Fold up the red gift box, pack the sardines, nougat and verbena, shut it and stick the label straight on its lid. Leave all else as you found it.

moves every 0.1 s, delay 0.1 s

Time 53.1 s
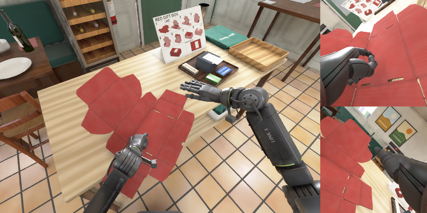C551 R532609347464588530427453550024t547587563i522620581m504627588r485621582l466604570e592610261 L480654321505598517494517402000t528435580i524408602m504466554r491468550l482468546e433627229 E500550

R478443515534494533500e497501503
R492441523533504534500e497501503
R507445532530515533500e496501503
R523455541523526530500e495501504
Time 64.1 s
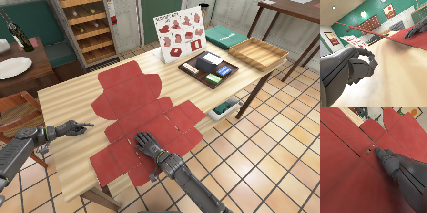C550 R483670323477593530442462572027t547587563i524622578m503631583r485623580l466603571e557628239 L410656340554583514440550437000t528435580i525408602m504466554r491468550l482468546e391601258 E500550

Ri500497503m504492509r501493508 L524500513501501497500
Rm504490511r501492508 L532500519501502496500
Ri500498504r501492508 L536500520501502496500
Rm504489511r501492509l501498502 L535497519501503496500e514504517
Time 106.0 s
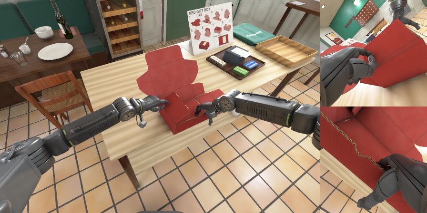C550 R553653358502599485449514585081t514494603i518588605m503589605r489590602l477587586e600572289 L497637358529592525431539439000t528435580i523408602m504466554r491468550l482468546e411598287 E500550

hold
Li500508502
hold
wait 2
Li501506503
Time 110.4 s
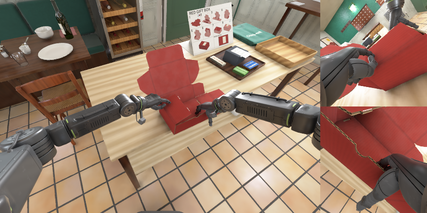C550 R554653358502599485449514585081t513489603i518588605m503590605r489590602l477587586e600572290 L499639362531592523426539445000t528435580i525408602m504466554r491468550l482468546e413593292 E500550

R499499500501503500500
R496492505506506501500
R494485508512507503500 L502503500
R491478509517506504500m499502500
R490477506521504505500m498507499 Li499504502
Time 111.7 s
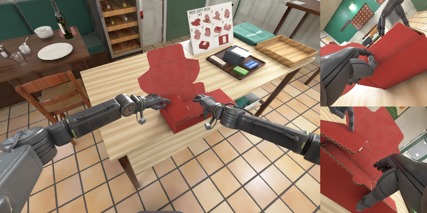C551 R546638361494591541460460582081t513490603i518588605m503589605r489590602l477587586e608585272 L499639362531592523426538445000t528435580i523406601m504466554r491468550l482468546e413593292 E500550

R474485479523506500500e486538475
R469489477518506499500e482534483 Li501507503
R465493478513505499500e480529490 Li501507503
R463498479507504498500e478524499 Li501508503
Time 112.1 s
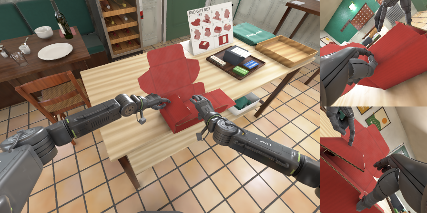C551 R539633356497578563464440572081t513490603i518588605m503589605r489590602l477587586e605597263 L499639362531592523426538445000t528435580i524406601m504466554r491468550l482468546e413593292 E500550

R462501481501502497500e478519505
R463505484495501495500 Li501507502
R466507488490501494500 Li500508502
R473511492486500492500
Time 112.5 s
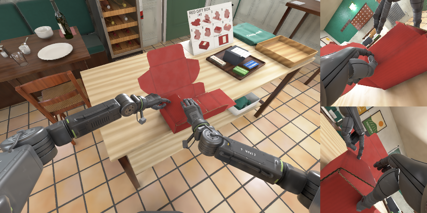C551 R527633350501575566465439571081t513490603i518588605m503589605r489590602l477587586e598604264 L499639362531592523426538445000t528435580i524407602m504466554r491468550l482468546e413593292 E500550

R481512496485500492500
R489509498489499494500 Li500508503
hold
Li500509503
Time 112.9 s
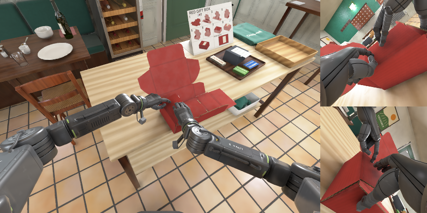C551 R520636348508584554461452579081t513490603i518588605m503589605r489590602l477587586e592605270 L499639362531592523426539445000t528435580i524407601m504466554r491468550l482468546e413593292 E500550

R500500499499500500500
hold
Li500509503
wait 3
Li500510503
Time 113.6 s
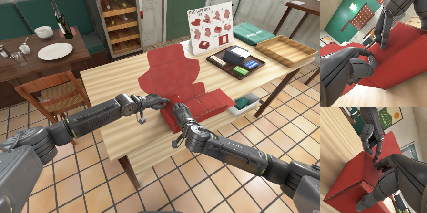C551 R520637348508585552460455580081t513490603i518588605m503589605r489590602l477587586e592605270 L499639362531592523426539445000t528435580i524407602m504466554r491468550l482468546e413593292 E500550

R500499500
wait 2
L492493496
L483484494e482486499
L472479491499501500500e472481495
L464480488498502497500i499502500
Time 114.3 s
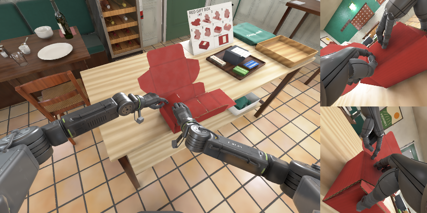C551 R519637348508585552460455580081t513489603i518588605m503590605r489590602l477587586e592605270 L495635361530593523426538445000t528435580i524416605m504466554r491468550l482468546e408590291 E500550

L454488484496504494500i500494498
L446496481495505492500i500492498
L440502478494505490500i500493498
L440504478494505489500
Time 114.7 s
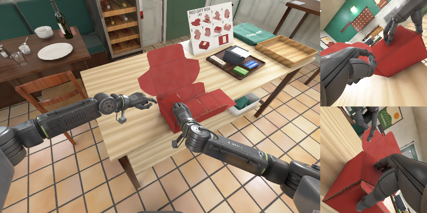C551 R520637348508585553460454580081t513489603i518588605m503590605r489590602l477587586e592605270 L481633357536591518426540446000t528435580i524410603m504466554r491468550l482468546e399585287 E500550

L456503483495504491500
Rm501498500 L475501489
hold
hold
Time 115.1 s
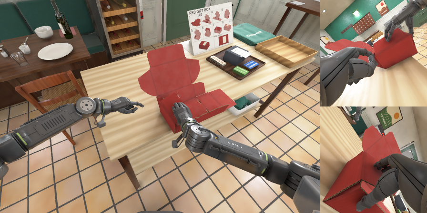C551 R520637348508585553460454580081t513489603i518588605m503590605r489590602l477587586e593605271 L468634352545589512428544446000t528435580i524408602m504466554r491468550l482468546e391588277 E500550

hold
hold
Lt500501502m500501501
Ri500502499 Lt499513513i498500501m500502510r500502504
Rm500498501 Lt494540526i496502502m500492534r500503520l501504511
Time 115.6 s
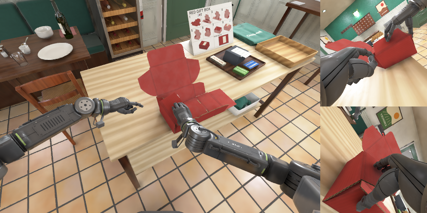C551 R520637348508585553460454580081t513489603i518588605m504590605r489590602l477587586e592605270 L468634352545588511428544447000t528435580i524408602m504466554r491468550l482468546e391588276 E500550

Lt489562524i494503502m499465548r498479547l500496533
Ri500503499m500497501 Lt488561512m499445540r498448549l496467544
Lt489543500m499451520r498439531l494441529
Lt494523496l497450510
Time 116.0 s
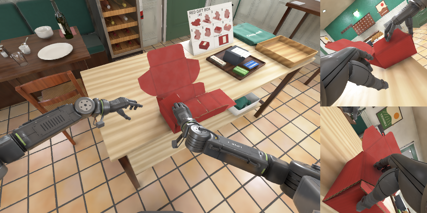C551 R520637348508585553460454580081t513489603i518588605m503590605r489590602l477587586e592605270 L468634352545588511428544447063t517495607i518410604m503429605r490441602l481456586e391588276 E500550

Ri500501500 Lm500489499r500483498l497474497
Lr500494499l500492497
Lm500498500r500498500l499496498
Ri500499501 Ll499496498
Rt500501500
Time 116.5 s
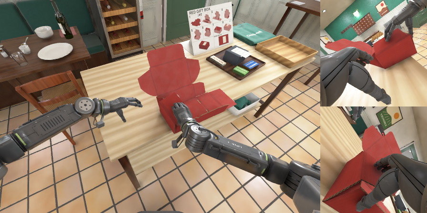C551 R520637348508585553460454580081t513489603i518590604m503590605r489590602l477587586e592605270 L468634352545588511428544447081t513511603i518411604m503410605r489410602l477415587e391588276 E500550

Rt500502500
Ri500501500 L502502502495496494500
L505506506488489485500
Rt500502500 L508510509480484477500
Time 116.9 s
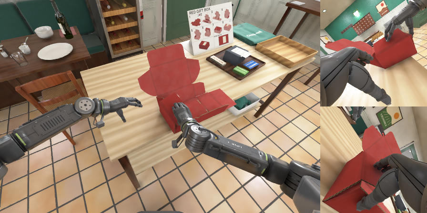C551 R520637348508585553460454580081t513490603i518588605m503590605r489590602l477587586e592605270 L468634352546588511429544446081t513511603i518411604m503410605r489410602l476413586e391589276 E500550

Rt500502500m501496501 L510512511476480473500
Rt500503500 L511513511475479471500
Rt500503501 L511513510475478470500
Rt500503501 L511514510475478470500
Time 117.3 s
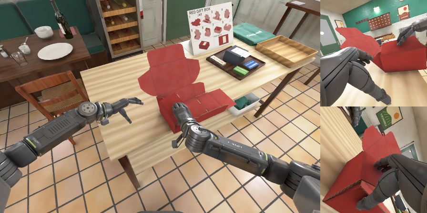C551 R520637348508585553460454580081t513492603i518589604m503590605r489590602l477587586e592605270 L472638356570571501458543420081t513511603i518411604m503410605r489410602l476412586e398599274 E500550

L511514510475478470500
L511514510474479470500
L512515509474479470500e531530487
L514515512476480472500e535528491
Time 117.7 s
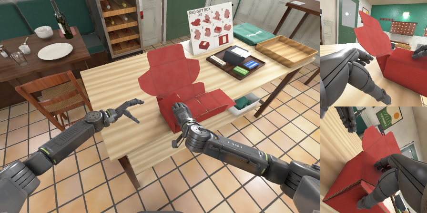C551 R520637348508585553460454580081t513492603i518589604m504590605r489590602l477587586e592605270 L476641359587548502487528405081t513511603i518411604m503410605r489410602l476412586e404606272 E500550

Rm500496500 L517516518479482475500e543526497
Rt500501500 L522515528485487481500
L528515537492492487500
L534511537
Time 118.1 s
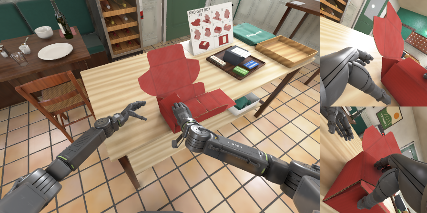C551 R520637348508585553460454580081t513492603i518589604m503590605r489590602l477587586e592605271 L482646366597521512512502401081t513511603i518411604m503410605r489410602l476412586e421614273 E500550

Rt500502500m500496501 L539507531
L538502517500500501500
L533499501500501503500
Rt500502501 L526497487500502504500
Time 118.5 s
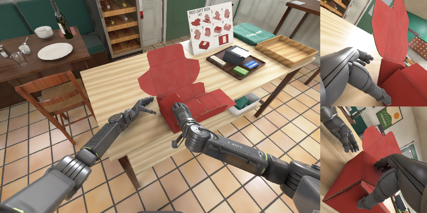C551 R519637348508585552460454580081t513493603i518589604m503589605r489590602l477587586e592605270 L492648375598517514514500401081t513511603i518411604m503410605r489410602l476412586e434613280 E500550

R499500499 L521496477500502504500
L515496477500502504500
Rm500497501 L509497484
Rt500501500
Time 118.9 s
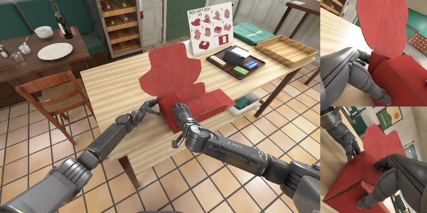C551 R520637348508585553460454580081t513493604i518589604m503589605r489590602l477587586e592605270 L500648369597522512512500401081t513511603i518410604m503410605r489410602l476412586e432615277 E500550

L501499497500501500500
Rm501497501 Li500502501
hold
hold
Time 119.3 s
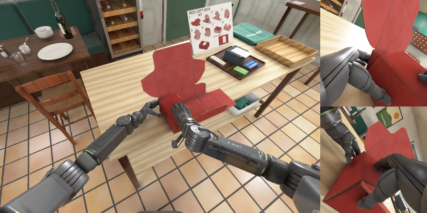C551 R519637348508585553460454580081t513493603i518589604m503589605r489590602l477587586e592605270 L501648368597523511511500401081t513511603i518410604m503410605r489410602l476412586e431615276 E500550

hold
Li500503501
hold
Li500503501
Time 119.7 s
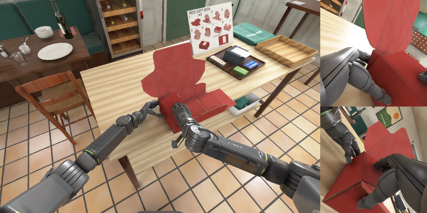C551 R519637348508585553460454580081t513492603i518589604m503590606r489590602l477587586e592605270 L501647368597523511511500401081t513511603i518411604m503410605r489410602l476412586e431615276 E500550

Rm501497500
hold
hold
Rt501502500
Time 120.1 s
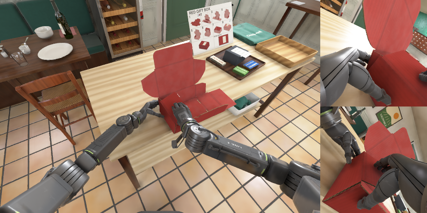C551 R519637348508584553460454580081t513492603i518589604m503590605r489590602l477587586e592605270 L501647368597523511511500401081t513511603i518411604m503410605r489410602l476412586e431615276 E500550

hold
Rt501501500m502496501
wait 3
Li500501500
hold
Rm500495501 Li500502500
Li500502500
Li500504501
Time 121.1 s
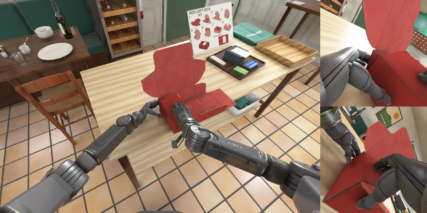C551 R519637348508585553460454580081t513492603i518589604m504590605r489590602l477587586e592605270 L501647368597523511511500401081t513511603i518412604m503410605r489410602l476412586e431615276 E500550

Rt500501500m500495502 Li500504501
L500499499i500505502
Li500506502
Li500507502
Li500508502
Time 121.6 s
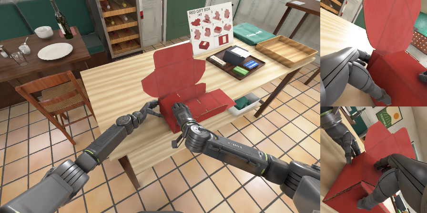C551 R519637348508585553460454580081t513493603i518589604m504589606r489590602l477587586e592605270 L501647368597523511511500401081t513511603i518414605m503410605r489410602l476412586e431615276 E500550

Rm500496500
hold
Rm500497500
hold
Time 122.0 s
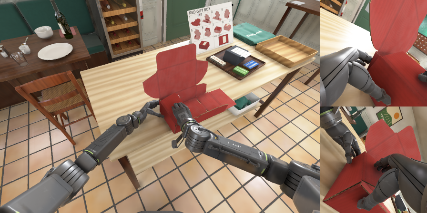C551 R519637348508585552460455580081t513493603i518589604m503588606r489590602l477587586e592605270 L501647368597523511511500401081t513511603i518419606m503410605r489410602l476412586e431615276 E500550

Li499502500
Rm500498500
Li499501500
R501500499 L503500496500501501500
R501500498499499502500m500498500 L509501491499502502500
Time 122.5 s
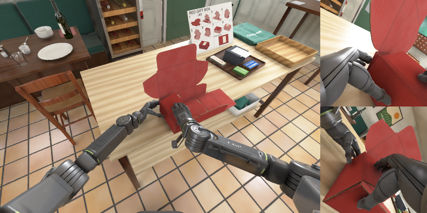C551 R519637348508585552460455580081t513493603i518589604m503589605r489590602l477587586e592605270 L501647368597523511511500401081t513511603i517419606m503410605r489410602l476412586e431615276 E500550

R501501498496498503500 L512501489499503503500i500501500
R499504498491497504500m500499500 L512501490500503503500
R498506499486496505500 L509500493
R497509500482495506500 Li501503501
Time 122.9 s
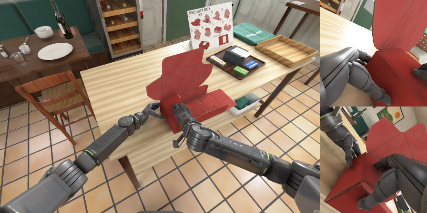C551 R520637348505587550460456581081t513493603i518589604m503589605r489590602l477587586e593604270 L504648366596525509509500400081t513511603i517417606m503410605r489410602l476412586e430615276 E500550

R497510501480494508500m501498501
R498510501479494510500 L502500499i501505501
R500510500478494511500e507480515 L502500499i501506501
R501510499478495512500t500498501e507480515
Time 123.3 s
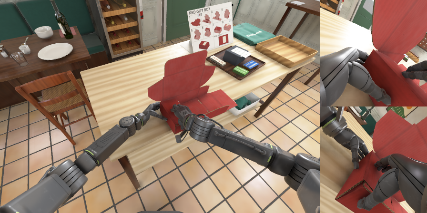C551 R518641348493596528458471586081t513493603i516591603m503589605r489590602l477587586e595598275 L505648365596526508508500400081t513511603i517416605m503410605r489410602l476412586e430615277 E500550

R501512499477496511500t500497500i503497501m501499500 L503500498i500507502
R501514498477497509500t500497500m500501500 L504499497
R500514497476497505500i503493503 L504499496i500508502
R500514495476496501500i504493503 L504499496
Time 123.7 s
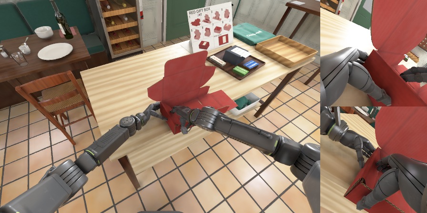C551 R518644347482598508457485589081t513490603i516593602m504588606r489590602l477587586e597594278 L505648365596526508508500400081t513512603i517417606m503410605r489410602l476412586e430615276 E500550

R498512493478495497500t499500500i504493503m500501500 L505499496t500498501
R496511491481494494500 L505499496t500497501i500505501
R493510489485492493500i505492503 L506500497t501496502
R490509489489491494500i506491503 L506500498i501504501
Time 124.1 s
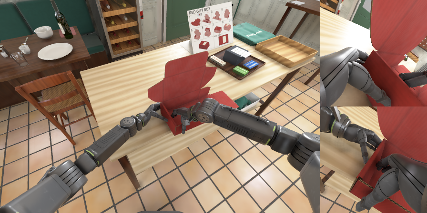C551 R519647345482597484454506589081t513488603i513592603m503589606r489590602l477587586e595590284 L506648364596526508508500400081t512515602i517418606m503410605r489410602l476412586e430615276 E500550

R489508490493491496500t499502501i508490504 L506500499t502492503i501503500
R490508491495493498500i510489505 L506499500500500500500t503489504
Rt500503501 L506499500t503486505i500502500
Rt501505501i512487505m502500500 Lt504483506i500504501
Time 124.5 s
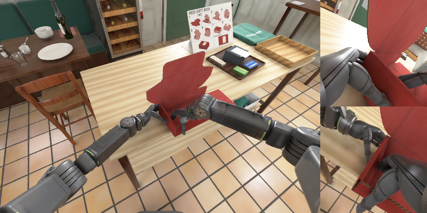C550 R518648344487596476450515586081t512486602i510593602m501590605r489590602l477587586e592589287 L506648364596526506507500400081t510519599i518419606m503410605r489410602l476412586e430615277 E500550

Rt501507502i513487506 Lt505481507
Ri514486506 Lt505480507i500505501
Rt501505501i515486505 Lt506478507i500504501
Rt501506502i515485506 Lt506476508
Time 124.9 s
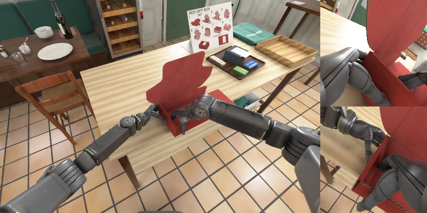C551 R518648344487596476450515586081t512489603i510592602m502589606r489590602l477587586e592589287 L506648364596526505506500400081t510519599i517418606m503410605r489410602l476412586e429614277 E500550

Rt501506502i517484506m501501500 Lt507474508
L506500500t507473508i500503501
Ri518482505 Lt507472508
Rt501505501i519482506 Lt508471507i500503500
Rt501504501i519481506 Lt508469507i500502500
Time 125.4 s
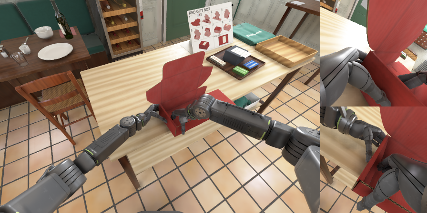C550 R518648344487596476451515586081t512490603i510592602m501589606r489590602l477587586e592589287 L506648363596526505505500400081t511517600i518417606m503410605r489410602l476412586e429615277 E500550

Rt501503500i520480505
R493506493t501502500i519480506
Ri519479506 Lt508468506
Lt508467506
Ri519479506 Lt509466506
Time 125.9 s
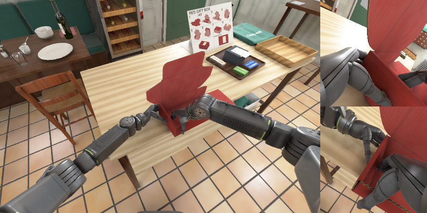C550 R518648344487596476451514586081t513492603i510591603m501589606r489590602l477587586e592589287 L506648363596526504505500400081t512516601i518416605m503410605r489410602l476412586e429614277 E500550

Ri519478506 Lt509465506i500504501
Lt509464506
Ri519477506 Lt509463506i500505501
hold
Ri518476506 Lt509464506
Li499506502
Ri518475506 Li499505501
Rt500501500 Li499506501
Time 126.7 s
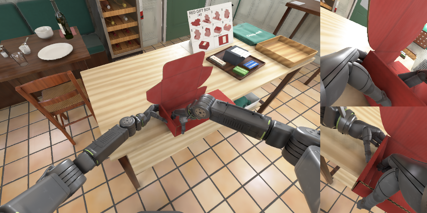C550 R518648344487596476451514586081t513492603i510591603m501589606r489590602l477587586e592589287 L506648363596526504505500400081t512516601i518416606m503410605r489410602l476412586e429615277 E500550

Lt509465506i499505501
Ri518475505 Li500503500
Ri518474505 Li500502500
Ri517474505 Li500501500
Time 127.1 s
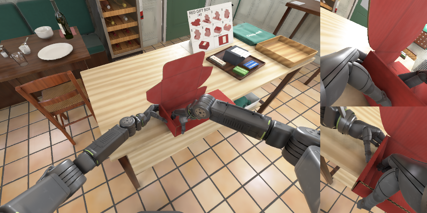C550 R518648344487596476451514586081t513492603i510591603m501589606r489590602l477587586e592589287 L506648363596526505505500400081t512516601i517417606m503410605r489410602l476412586e429615277 E500550

Li500499500
Rt499501500i517473505 Lt510464506i500498499
Li500497499
Ri517472505 Li500497499
Li500497499
Lt510464506i500496499
Ri517471505
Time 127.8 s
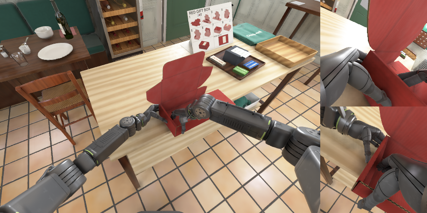C550 R518648344487596477451514586081t513493603i510591603m501589606r489590602l477587586e592589287 L506648363596526504505500400081t512516601i517415605m503410605r489410602l476412586e429615277 E500550

Rt500501501 Li500496499
Rt501501501 Li500498499
Lt509464505
Rt501503501i517470506
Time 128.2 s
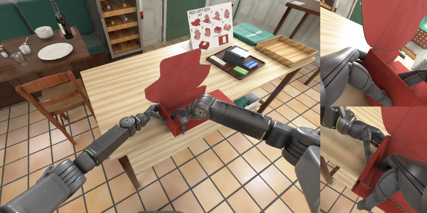C550 R518648344487596477451514586081t512491602i510590603m501589606r489590602l477587586e592589287 L506648363596526504504500400081t512515601i517410604m503410605r489410602l476412586e429615277 E500550

hold
Ri516469505
Ri516471505
hold
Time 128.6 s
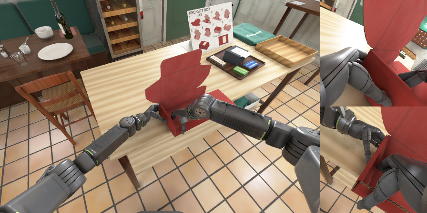C550 R518648344487596476451514586081t513492603i510587604m501589606r489590602l477587586e592589287 L506648363596526504504500400081t512515601i517411604m503410605r489410602l476412586e429615277 E500550

Ri516474504
hold
Ri515475504m502500499 Lt509465505
Li501498499
Ri516476504m502500500
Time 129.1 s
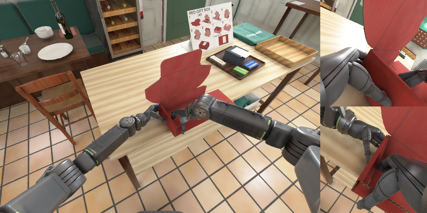C550 R518648344487596476450514586081t513492603i511587604m502589605r489590602l477587586e592589287 L506648363596526504504500400081t512515601i517411604m503410605r489410602l476412586e429615277 E500550

hold
R492506492 Lt509466506
Ri516477504 L508499504
R491506492497496500500
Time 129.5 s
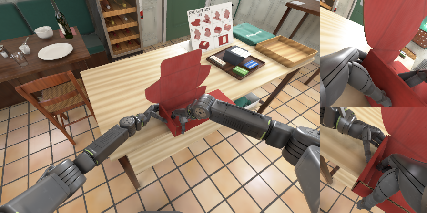C550 R518648344487596476450514586081t513492603i511587604m502590605r489590602l477587586e592589287 L506648363596526504504500400081t512515601i518411604m503410605r489410602l476412586e429615277 E500550

R491505492498496500500i516478504 Lt509466506
hold
R491505493 L508499503t509464506
Ri514479503 Lt509464506i500497499
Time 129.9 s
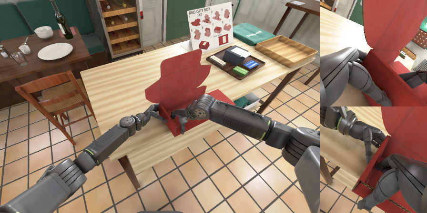C550 R518648344486596477451514586081t512492603i513586605m503590605r489590602l477587586e592589287 L506648363596526504504500400081t512516601i518412604m503410605r489410602l476412586e430614277 E500550

Ri511489500
Ri512493500 Lt509466505
Ri512495500 Lt509466504i499500500
Ri513497500 L507499503i500501501
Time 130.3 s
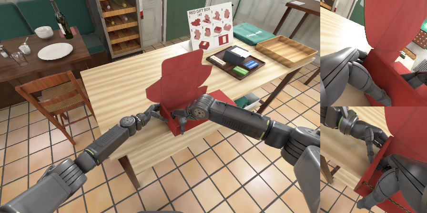C550 R517648343487596476450515586078t514493603i518578607m503590606r489590602l477587586e592589287 L506648363596526504504500400081t513513602i518409604m503410605r489410602l476412586e430614277 E500550

Ri514499500
Ri514500500
Ri515502499 Lt509467504
Ri515504498 Lt509468504
